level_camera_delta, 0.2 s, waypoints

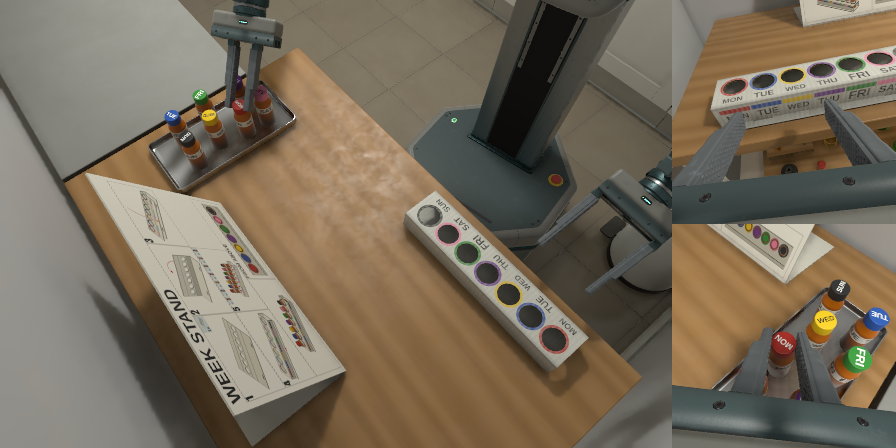R -234 735 648, -21 67 -72, -96 -1 28, 28. L 358 769 302, -74 44 -50, -56 0 83, 96. Base. Camera 835, -5 89 45, 100 5 0

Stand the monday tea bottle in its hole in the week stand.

R500463500500500500484 L500500500 B500500500
